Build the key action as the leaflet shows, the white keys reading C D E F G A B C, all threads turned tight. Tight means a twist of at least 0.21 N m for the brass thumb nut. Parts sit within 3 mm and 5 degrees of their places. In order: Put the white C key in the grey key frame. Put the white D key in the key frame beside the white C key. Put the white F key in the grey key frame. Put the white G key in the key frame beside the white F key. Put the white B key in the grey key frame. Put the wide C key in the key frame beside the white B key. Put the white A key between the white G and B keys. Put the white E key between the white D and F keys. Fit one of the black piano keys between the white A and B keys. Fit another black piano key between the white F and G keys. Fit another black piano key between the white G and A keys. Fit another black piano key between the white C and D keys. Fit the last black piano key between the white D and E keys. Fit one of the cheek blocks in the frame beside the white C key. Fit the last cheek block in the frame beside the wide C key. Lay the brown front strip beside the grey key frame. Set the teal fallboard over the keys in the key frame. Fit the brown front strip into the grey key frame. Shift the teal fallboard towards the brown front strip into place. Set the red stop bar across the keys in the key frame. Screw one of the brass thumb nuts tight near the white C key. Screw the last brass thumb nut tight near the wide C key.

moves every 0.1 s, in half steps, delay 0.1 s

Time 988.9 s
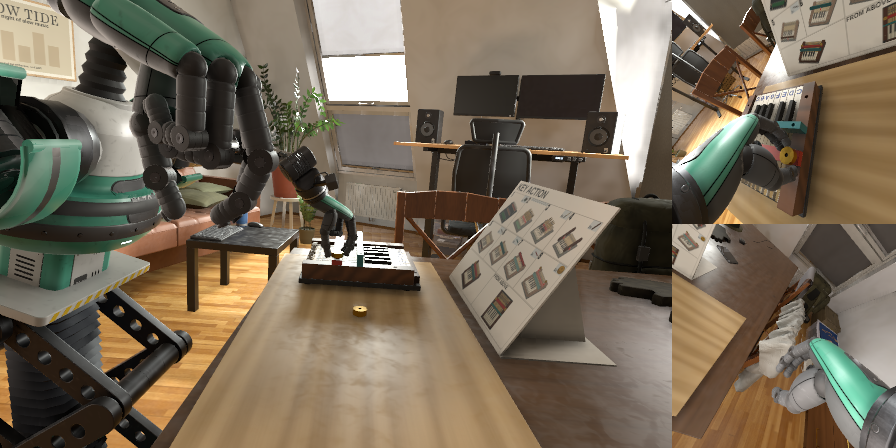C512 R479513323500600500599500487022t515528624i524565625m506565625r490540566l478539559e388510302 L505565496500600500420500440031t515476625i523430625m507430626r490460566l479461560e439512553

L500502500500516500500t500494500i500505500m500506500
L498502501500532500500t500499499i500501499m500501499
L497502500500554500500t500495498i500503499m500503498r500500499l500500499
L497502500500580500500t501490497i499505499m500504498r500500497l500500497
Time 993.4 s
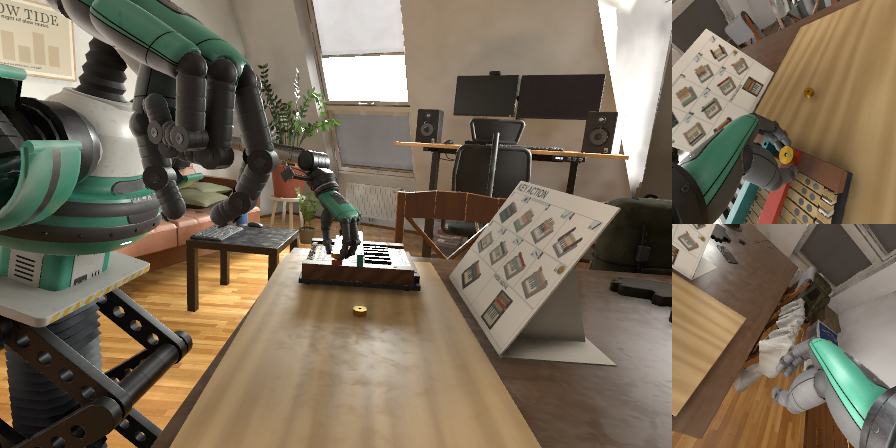C512 R479513323500600500599500487022t515528624i524565625m506565625r490540566l478539559e388511302 L505565497499600501420499560029t515475624i524431625m506430625r490460560l479461554e417507557

L500500497502406499500r500500502
L502498499502398499500r500500502l501501502
L502498499502390499500r500500502l501500502
L502500499502396499500r500500502
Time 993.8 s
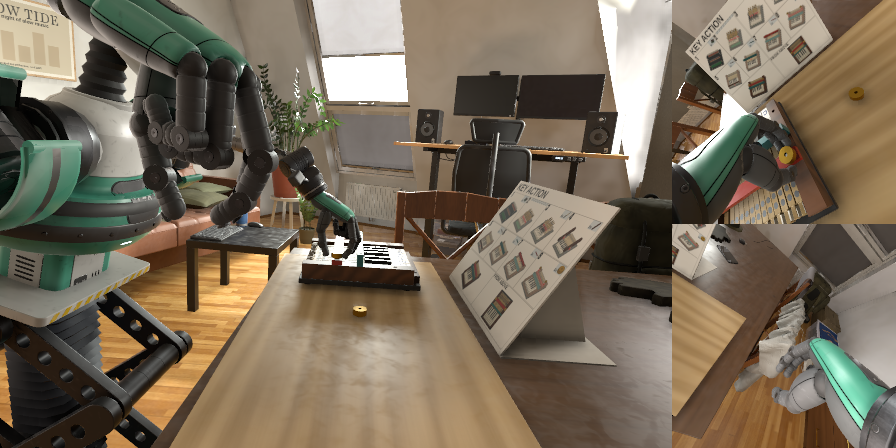C512 R479513323500600500599500487022t515528624i524565625m506565625r490540566l478539559e388511302 L505565497499600500400499498030t515476624i524431625m507430626r490460563l478461556e421507557

L502500499504412499500r500500502l500500502
L500500500503442500500r500500502
L500498500503474500500l500500501
hold
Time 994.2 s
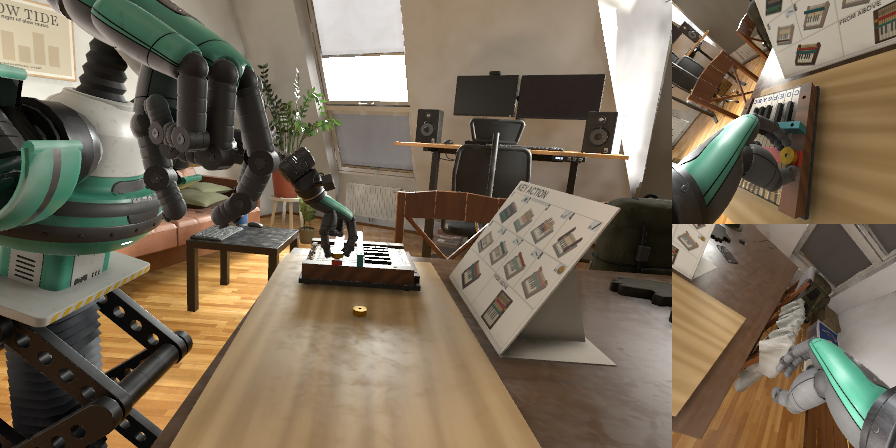C512 R479513323500600500599500487022t515528624i524565625m506565625r490540566l478539559e388511302 L505565496501600500419501442030t515476624i524431625m507430626r490460565l479461559e437512553

hold
hold
L499502498500504500500t500496500i500504500m500504500
L499502498498512501500t500495500i500505500m500506500
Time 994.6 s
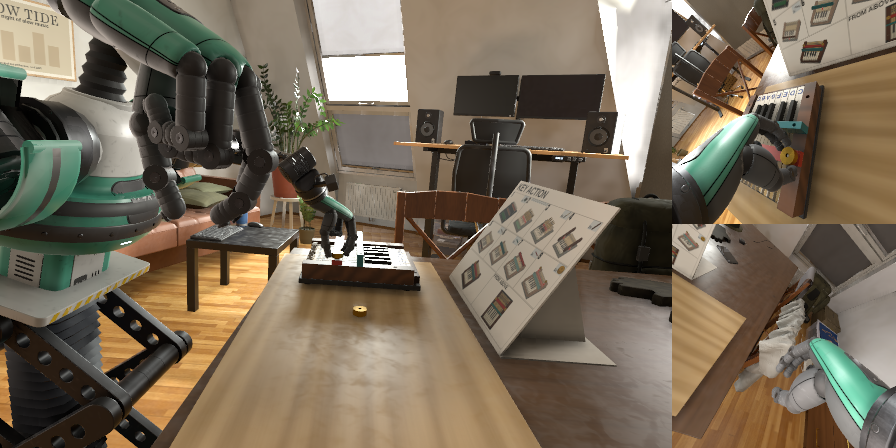C512 R479513323500600500599500487022t515528624i524565625m506565625r490540566l478539559e388511302 L505565497500600501420501440030t515476624i524431625m507430626r490460566l479461559e439512553

L499502498498528501500t500495500i500505500
L499500498498546501500t500496500i500505500m500500499
L499502498498572501500t500499500i500501500m500502499
L497500500498594501500t500495498i499502499m500505498r500500499l500499499
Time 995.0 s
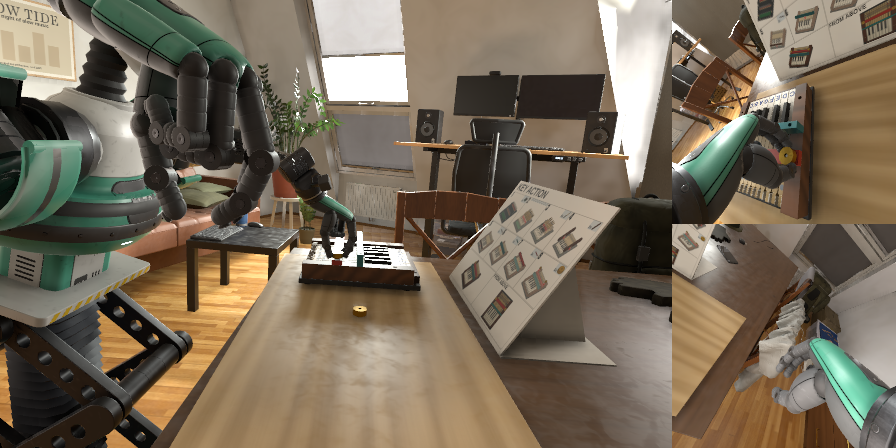C512 R479513323500600500599500487022t515528624i524565625m506565625r490540566l478539559e388511302 L505565496500600500411500455022t515471625i524435626m506434626r490460566l479461559e433511555

L497500500497602500500t500491497i499504498m500507498r500500497l501500497e414480514
L497500500497602500500t500490497i499506498l501499497
L498498501496598498500t499491498r500500497
L500498500497596497500r500500497l500500498
